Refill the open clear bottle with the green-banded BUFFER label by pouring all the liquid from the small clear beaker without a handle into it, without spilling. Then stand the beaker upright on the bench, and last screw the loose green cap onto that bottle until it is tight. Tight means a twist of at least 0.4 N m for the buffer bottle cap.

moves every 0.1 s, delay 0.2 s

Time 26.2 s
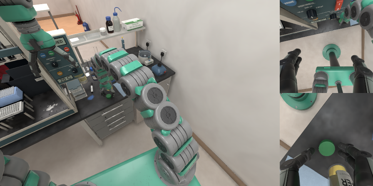C549 R432685406501600499402501519057t500462646i512536647m488536647e461572370 L412570348500600500595500532126t500575645i512426647m488426647e428498287

Rt500505500i500495500m500495500
R500500500t500506500i500495500m500495500
Rt500506500i500495500m500495500
Rt500506500i500495500m500495500
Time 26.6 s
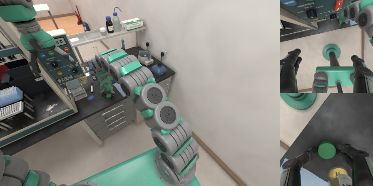C549 R432686406501600500402501519046t500468646i512531647m488531647e461573370 L412570348500600500595500532126t500575645i512426647m488426647e428498287

Rt500506500i500495500m500495500
Rt500501500i500499500m500495500
Rt500502499i500499499m500499499
Rt500513496i500490498m500491498
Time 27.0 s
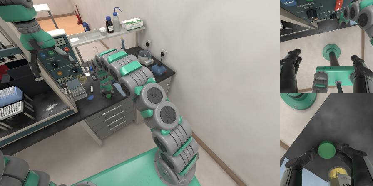C549 R432686406500600500402501519038t500472646i512528647m488527647e461573370 L412570348500600500595500532126t500575645i512426647m488426647e428498287

Rt500525491i500482495m500484495
Rt500531486i500475492m500477492
Rm500477492
R500499500t500529487m500476491 L500501500t500497500i500503500m500503500
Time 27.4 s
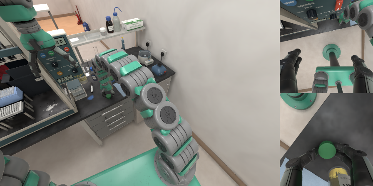C549 R432686406500600500402501519034t500475645i512527647m488526646e461573370 L412570348500600500595500532126t500575645i512426647m488426647e428498287

R500494500i500475491 L502505497t500492500i500509500m500509500
R500487501 L503510493t500488500i500512500m500512500
R501477501 L505517490500501500500t500489500i500511500m500511500
R502468502 L507525488500502500500t500491500i500505500m500505500
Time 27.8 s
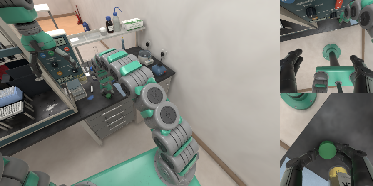C549 R432683406500600500402500519034t500476645i512527647m488526646e461571369 L412572347500600500595500532116t500568646i512434647m488434647e428498286

R503458504 L510536488500503500500t500494500i500504500m500504500
R504452506 L512543493501503500500t500501501i500502500m500502500
R505448511 L513548500503504501500t500494502i500511501m500511501
R505446515 L513550506507506502500t500501500i500502500m500502500
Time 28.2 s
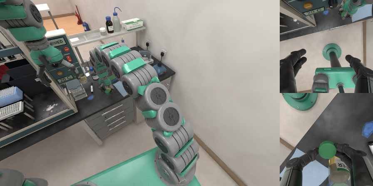C549 R433667408500600500402500519034t500476645i512527647m488526646e465560367 L416586343500600500596500528101t500559646i512441647m488441647e431501283

R503448522500501500500 L512550513511507502500t500499499i500502500m500502500
R500453527500500500500 L512549518515507502500t500487499i500509500m500509500
R497464529499491499500 L510548524517506502500t500500499i500498500m500498500
R492475529500479500500 L509547526518506502500i500497499m500497499
